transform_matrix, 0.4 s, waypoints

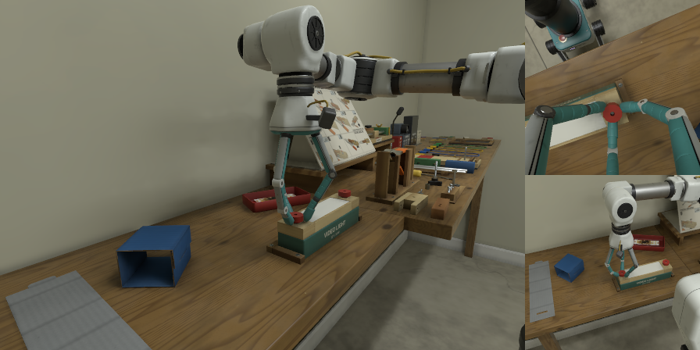R 377 139 71, 0 0 -100, 77 64 0, 21, tips 0 -17 199, 14 10 200, -15 9 199. Camera 90 526 256, 67 -71 -22, -73 -68 -3
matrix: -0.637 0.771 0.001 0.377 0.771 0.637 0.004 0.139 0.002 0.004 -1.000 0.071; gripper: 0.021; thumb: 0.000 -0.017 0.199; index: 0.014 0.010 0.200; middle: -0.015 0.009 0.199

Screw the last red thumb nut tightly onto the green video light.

matrix: 0.037 0.999 0.003 0.377 0.999 -0.037 0.004 0.139 0.004 0.002 -1.000 0.071; gripper: 0.006; thumb: 0.000 -0.004 0.195; index: -0.002 -0.001 0.193; middle: 0.000 0.000 0.194
